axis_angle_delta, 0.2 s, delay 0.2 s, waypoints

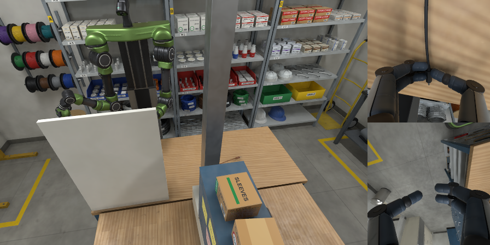R 303 -520 222, 22 -4 -97, 17 99 0, 22, tips 0 -20 129, 12 19 130, -12 19 131. L 407 -63 -1, -12 -1 -99, 20 -98 -2, 5, tips 0 11 127, 12 -10 129, -12 -11 130. Base. Camera 1505 178 1113, -78 9 -63, 14 99 -3

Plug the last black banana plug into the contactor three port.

right position: 0.0 0.1 0.0; rotation: -0.03 0.54 0.84 0.2; gripper: 2.2; thumb: 0.0 0.0 0.1; index: 0.0 0.0 0.0; middle: 0.0 0.1 0.0
left position: 0.2 0.1 3.4; rotation: 0.36 0.93 -0.08 0.3; gripper: 0.0; thumb: 0.0 -0.9 -0.5; index: 0.0 0.8 -0.3; middle: 0.0 0.9 -0.5
base: 0.0 0.0 0.0
